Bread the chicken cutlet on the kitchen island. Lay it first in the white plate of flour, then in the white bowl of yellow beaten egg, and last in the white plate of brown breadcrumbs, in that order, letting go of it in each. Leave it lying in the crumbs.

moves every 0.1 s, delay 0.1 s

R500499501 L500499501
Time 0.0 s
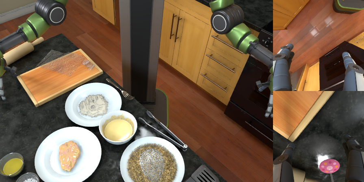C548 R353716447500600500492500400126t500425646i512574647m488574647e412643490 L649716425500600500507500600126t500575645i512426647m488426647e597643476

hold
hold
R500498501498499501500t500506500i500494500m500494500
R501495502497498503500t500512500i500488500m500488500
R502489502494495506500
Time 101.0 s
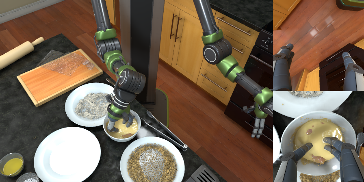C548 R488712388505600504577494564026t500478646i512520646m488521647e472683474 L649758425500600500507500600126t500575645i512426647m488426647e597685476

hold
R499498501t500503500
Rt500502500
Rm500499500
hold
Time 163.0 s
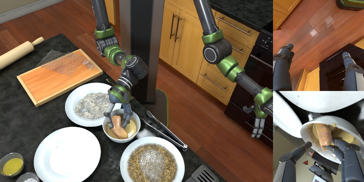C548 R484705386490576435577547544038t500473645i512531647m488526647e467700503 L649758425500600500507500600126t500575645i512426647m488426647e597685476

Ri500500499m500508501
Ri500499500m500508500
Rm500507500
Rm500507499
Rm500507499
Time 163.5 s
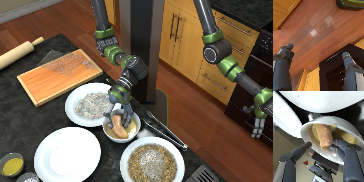C548 R484705386490576435577547544044t500473645i512532646m488537648e467700503 L649758425500600500507500600126t500575645i512426647m488426647e597685476

Rm500506499
hold
hold
hold
Rm500501500
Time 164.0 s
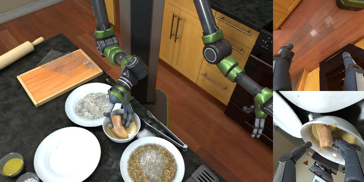C548 R484705386490576435577547544047t500473645i512532646m488544647e467700503 L649758425500600500507500600126t500575645i512426647m488426647e597685476

hold
hold
hold
hold
hold
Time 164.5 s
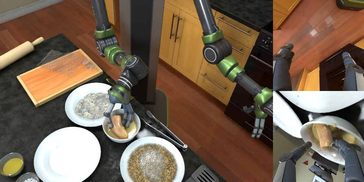C548 R484705386490576435577547544048t500473645i512532646m488544647e467700503 L649758425500600500507500600126t500575645i512426647m488426647e597685476

hold
hold
hold
hold
hold
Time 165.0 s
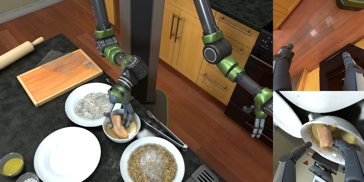C548 R484705386490576435577547544048t500473645i512532646m488544647e467700503 L649758425500600500507500600126t500575645i512426647m488426647e597685476

hold
hold
hold
R499500500503501499500
R499500499507503499500
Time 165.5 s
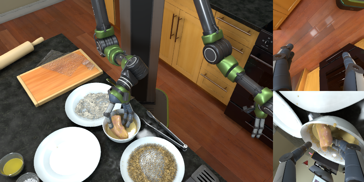C548 R484705386490576436577547544048t500473645i512532646m488544647e467700503 L649758425500600500507500600126t500575645i512426647m488426647e597685476

R498500498512505500500
R498502498516507500500
R498502497518507500500
R498502497520507500500
R498502497521506501500
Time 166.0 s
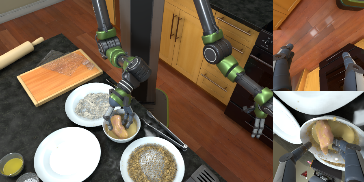C548 R484706385486587453581538546048t500473645i512532646m488544647e470696494 L649758425500600500507500600126t500575645i512426647m488426647e597685476

R498502498521506501500
R498502498520506501500
R499502499518505500500
R499501499515504500500
R499501499512502500500
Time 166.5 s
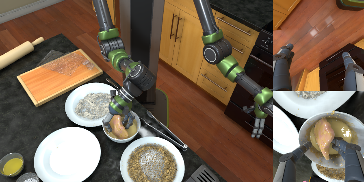C548 R484707384482597481584525548048t500473645i512532646m488544647e475687480 L649758425500600500507500600126t500575645i512426647m488426647e597685476

hold
hold
hold
R499499501500500500500
hold
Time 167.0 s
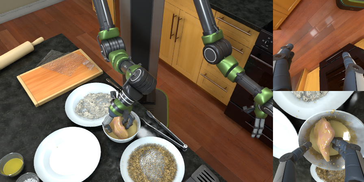C548 R484708384482598489585521549048t500473645i512532646m488544647e476683475 L649758425500600500507500600126t500575645i512426647m488426647e597685476

hold
hold
hold
hold
hold
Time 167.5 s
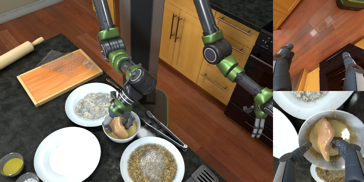C548 R484708384482598490585521549048t500473645i512532646m488544647e476683475 L649758425500600500507500600126t500575645i512426647m488426647e597685476

hold
hold
hold
hold
hold
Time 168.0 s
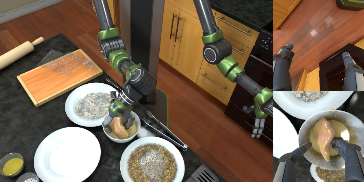C548 R484708384482598490585521549048t500473645i512532646m488544647e476683475 L649758425500600500507500600126t500575645i512426647m488426647e597685476

hold
hold
hold
Rt500501500m500499500
R499500502500500499500t500509500i500491500m500491500
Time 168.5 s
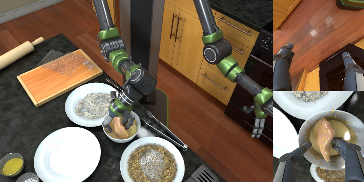C548 R484708384482598490585521549048t500473645i512532646m488544647e476683475 L649758425500600500507500600126t500575645i512426647m488426647e597685476

R499500502501500499500t500512500i500488500m500488500
R499501502501500498500t500512500i500488500m500488500
R499501502502500497500t500505500i500488500m500488500
Rt500505500i500488500m500488500
R499501502502500497500i500489500m500488500
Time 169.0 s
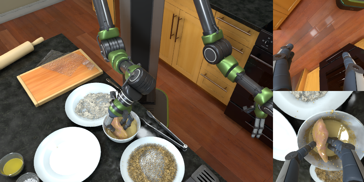C548 R484708384484598491585518549023t500485646i512521647m488530647e476683475 L649758425500600500507500600126t500575645i512426647m488426647e597685476

R499502502501500497500i500493499m500488500
R499502502502500497500i500499499m500488500
R499502502502500497500t500504499i500494498m500499500
R499502502502500497500t500510496i500489497m500496498
R499502502501500497500t500515494i500485495m500493496
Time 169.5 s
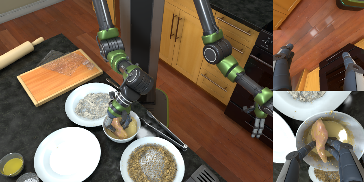C548 R484709385489599494586513549016t500486646i512518648m488520647e475682474 L649758425500600500507500600126t500575645i512426647m488426647e597685476

R498501501501500497500t500515493i500484495m500491496
R499501501
R499501501501500498500
hold
Rt500512495
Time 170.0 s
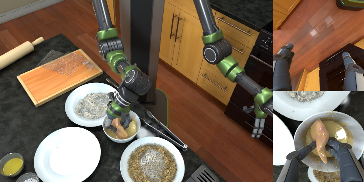C548 R484710385492600495586509549011t500489645i512516647m488519646e475682474 L649758425500600500507500600126t500575645i512426647m488426647e597685476

hold
hold
hold
R499498501
R499496502
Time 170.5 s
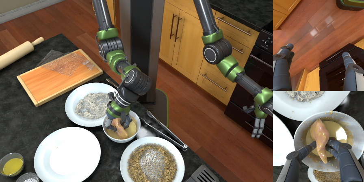C548 R484710385492600496587509549011t500489645i512516647m488518646e475682474 L649758425500600500507500600126t500575645i512426647m488426647e597685476

R499493502
R499490502
R500488502
R501486502
R502487503
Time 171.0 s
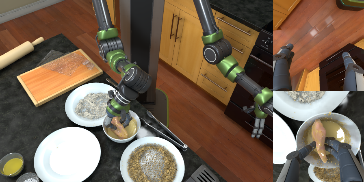C548 R484707385492600496587509549011t500489645i512515647m488518646e475682473 L649758425500600500507500600126t500575645i512426647m488426647e597685476

R501487503
R501490502
R500491502
hold
hold
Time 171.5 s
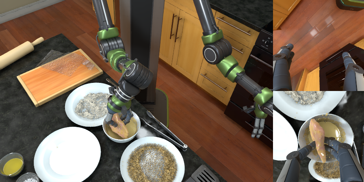C548 R485702386492600495586509549010t500489645i512515647m488518646e476681472 L649758425500600500507500600126t500575645i512426647m488426647e597685476

hold
hold
R500495501
R500490501
R500480502
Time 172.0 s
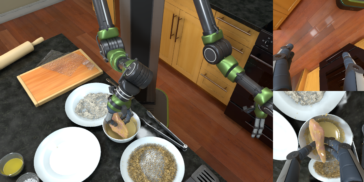C548 R486701386492600496586509549010t500489645i512515647m488518646e476680472 L649758425500600500507500600126t500575645i512426647m488426647e597685476

R501471502500499500500
R503462500499495501500
R506459496498489503500
R513466488497484504500
R519476479496481505500
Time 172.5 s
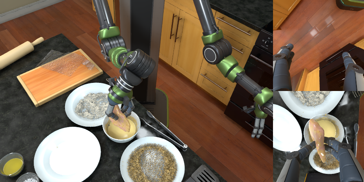C548 R487688385491599494582511556010t500489645i512515647m488518646e478677469 L649758425500600500507500600126t500575645i512426647m488426647e597685476

R523489474496480505500
R523496472495479505500
R522501472495479504500
R522501473494479503500
R521501474494479503500
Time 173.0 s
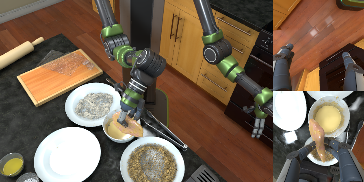C548 R496685373487598484561521576010t500489645i512515647m488518646e482673466 L649758425500600500507500600126t500575645i512426647m488426647e597685476

R521501475494479503500
R521502474494479503500
R522504473493479502500
R522508472493479501500
R522513472493479501500
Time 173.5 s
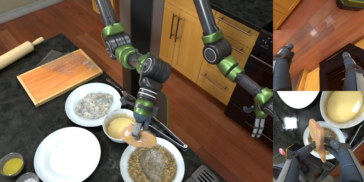C548 R506686361489596473534530589010t500489645i512515647m488518646e484671465 L649758425500600500507500600126t500575645i512426647m488426647e597685476

R521519472493481501500
R521524474494483501500
R518526478496488500500
R514523482
R509518488
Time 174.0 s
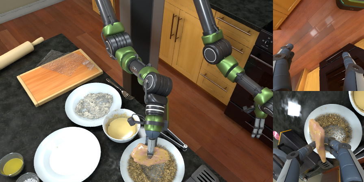C548 R516696348495593463510537592010t500489645i512515647m488518646e485667462 L649758425500600500507500600126t500575645i512426647m488426647e597685476

R506511493
R502505498
hold
hold
hold
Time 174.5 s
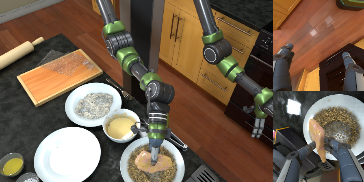C548 R518700346496593463510537592010t500489645i512515647m488518646e485665461 L649758425500600500507500600126t500575645i512426647m488426647e597685476

R499499501
hold
hold
hold
R499501502
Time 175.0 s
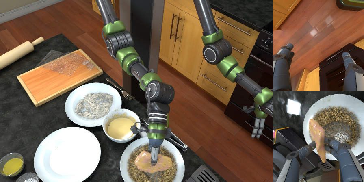C548 R518700346496593463510537592010t500489645i512515647m488518646e485665461 L649758425500600500507500600126t500575645i512426647m488426647e597685476

R499504502499500500500
R499511502497500500500
R499515502496500500500
R499519503494500500500
R500519503493500500500
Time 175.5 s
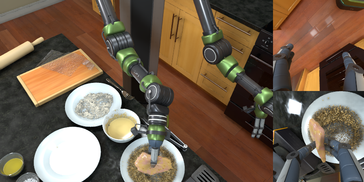C548 R518705346496591460510541591010t500489645i512515647m488518646e485668463 L649758425500600500507500600126t500575645i512426647m488426647e597685476

R500519503493500501500
R500518504493500501500
R500516505494500501500
R499513506
R499507505497500500500
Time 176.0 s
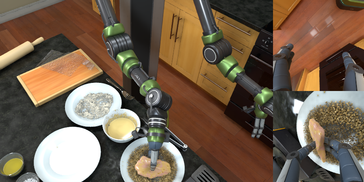C548 R518712347494587451510549587010t500489645i512515647m488518646e484673467 L649758425500600500507500600126t500575645i512426647m488426647e597685476

R499505504
hold
hold
hold
hold
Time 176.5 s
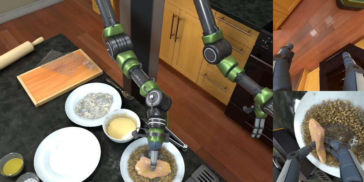C548 R518714348494587450510550586010t500489645i512515647m488518646e484674468 L649758425500600500507500600126t500575645i512426647m488426647e597685476

hold
hold
hold
Rt500511495i500489496m500493498
Rt500500499i500498498m500501500
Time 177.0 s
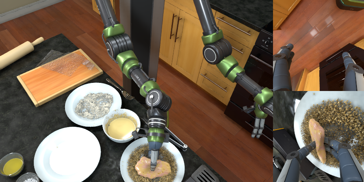C548 R518714348494587450510550586010t500489645i512515647m488518646e484674468 L649758425500600500507500600126t500575645i512426647m488426647e597685476

Rt500483501i500513500m500512501
Rt500475501i500520499m500517501
Rt500475500i500520499m500516501
Rt500485500i500517499
Rt500495499i500509499
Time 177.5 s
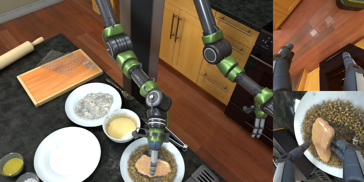C548 R518714348494587450510550586051t500465646i512533647m488533647e484674468 L649758425500600500507500600126t500575645i512426647m488426647e597685476

Ri500504500
hold
hold
R499499502i500501501
R499498503
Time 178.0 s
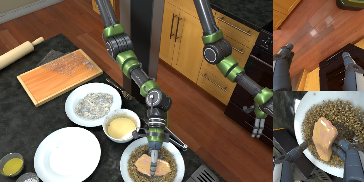C548 R518714348494587450510550586056t500463645i512537646m488535647e484674468 L649758425500600500507500600126t500575645i512426647m488426647e597685476

R499497504
R499497506
R499497508
R499497511i500499500
R499497512
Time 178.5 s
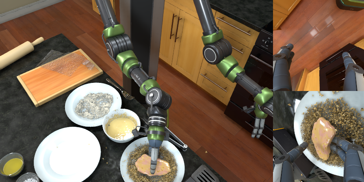C548 R518713349494587450510550586057t500463645i512538647m488536647e484675470 L649758425500600500507500600126t500575645i512426647m488426647e597685476

R500496514
R500497515i500499500
R500497516
R500497516
R500496516
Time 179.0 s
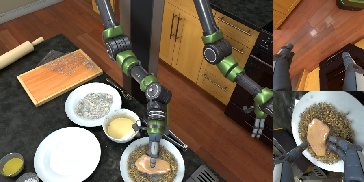C548 R519712355495587450510550586056t500463645i512537647m488536647e483680474 L649758425500600500507500600126t500575645i512426647m488426647e597685476

R500493516
R500490516502500500500
R500485516504500500500
R500478517505500499500
R501471518505500499500
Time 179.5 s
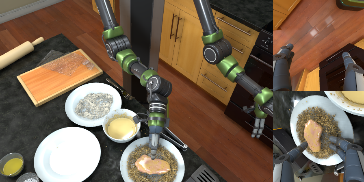C548 R519709361495588452510548587056t500463645i512537647m488536647e482683478 L649758425500600500507500600126t500575645i512426647m488426647e597685476

R501464519505500499500
R501459520505500500500
R500456521505500500500
R500456520505500500500
R500460519505500499500
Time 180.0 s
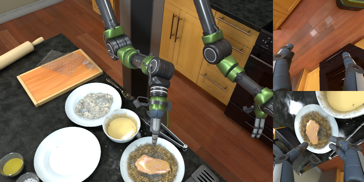C548 R520693369495591459510542590056t500463645i512537647m488536647e484683478 L649758425500600500507500600126t500575645i512426647m488426647e597685476

R500466516505500499500
R500475512505500499500
R500483508505500500500
R499490505
hold
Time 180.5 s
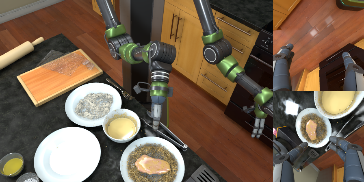C548 R520681375496594465510535593056t500463645i512537647m488536647e486679475 L649758425500600500507500600126t500575645i512426647m488426647e597685476

hold
hold
hold
hold
hold
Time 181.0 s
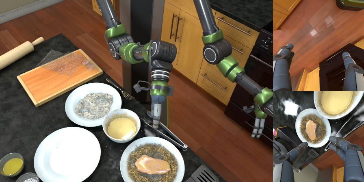C548 R520681375496594466510534593056t500463645i512537647m488536647e486679475 L649758425500600500507500600126t500575645i512426647m488426647e597685476

hold
hold
hold
hold
hold
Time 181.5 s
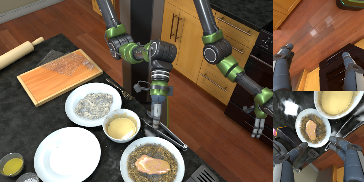C548 R520681375496594466510534593056t500463645i512537647m488536647e486679475 L649758425500600500507500600126t500575645i512426647m488426647e597685476

hold
hold
hold
hold
hold
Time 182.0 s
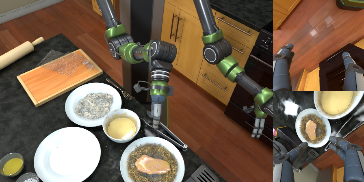C548 R520681375496594466510534593056t500463645i512537647m488536647e486679475 L649758425500600500507500600126t500575645i512426647m488426647e597685476

hold
hold
hold
hold
hold
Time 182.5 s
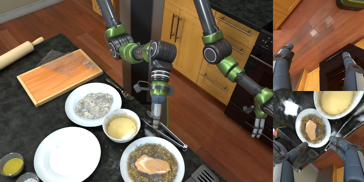C548 R520681375496594466510534593056t500463645i512537647m488536647e486679475 L649758425500600500507500600126t500575645i512426647m488426647e597685476

hold
hold
hold
hold
hold
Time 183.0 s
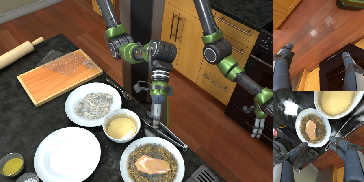C548 R520681375496594466510534593056t500463645i512537647m488536647e486679475 L649758425500600500507500600126t500575645i512426647m488426647e597685476

hold
hold
hold
hold
hold
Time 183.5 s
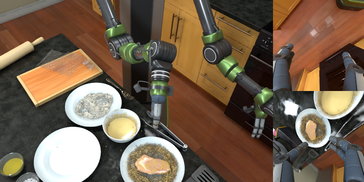C548 R520681375496594466510534593056t500463645i512537647m488536647e486679475 L649758425500600500507500600126t500575645i512426647m488426647e597685476

hold
hold
hold
hold
hold
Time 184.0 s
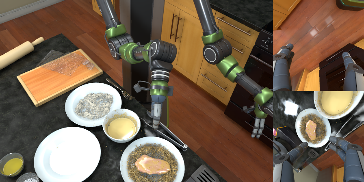C548 R520681375496594466510534593056t500463645i512537647m488536647e486679475 L649758425500600500507500600126t500575645i512426647m488426647e597685476

hold
hold
hold
hold
hold
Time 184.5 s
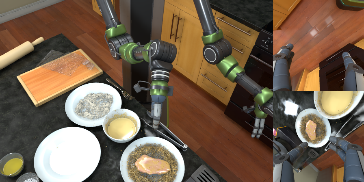C548 R520681375496594466510534593056t500463645i512537647m488536647e486679475 L649758425500600500507500600126t500575645i512426647m488426647e597685476

hold
hold
hold
hold
hold
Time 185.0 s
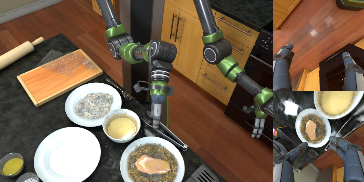C548 R520681375496594466510534593056t500463645i512537647m488536647e486679475 L649758425500600500507500600126t500575645i512426647m488426647e597685476

hold
hold
hold
hold
hold
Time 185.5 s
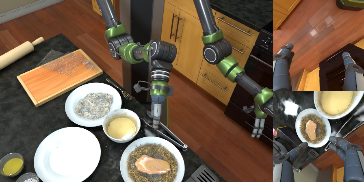C548 R520681375496594466510534593056t500463645i512537647m488536647e486679475 L649758425500600500507500600126t500575645i512426647m488426647e597685476

hold
hold
hold
hold
hold
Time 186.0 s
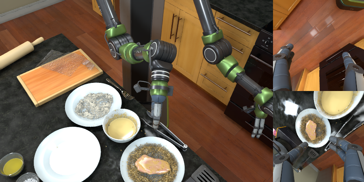C548 R520681375496594466510534593056t500463645i512537647m488536647e486679475 L649758425500600500507500600126t500575645i512426647m488426647e597685476

hold
hold
hold
hold
hold
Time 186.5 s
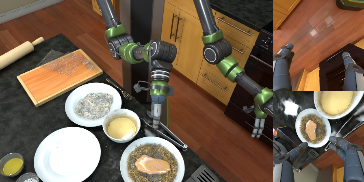C548 R520681375496594466510534593056t500463645i512537647m488536647e486679475 L649758425500600500507500600126t500575645i512426647m488426647e597685476

done
